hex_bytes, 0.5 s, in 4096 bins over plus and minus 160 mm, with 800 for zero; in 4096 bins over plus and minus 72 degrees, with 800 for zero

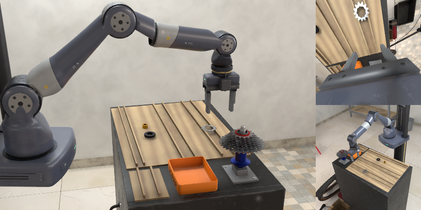R 201 483 1210, -1 100 0, 98 1 21, 71. Base. Camera 624, -1 36 93, 100 1 0

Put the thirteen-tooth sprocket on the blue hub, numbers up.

CE080EAFA8008008005AA800800800
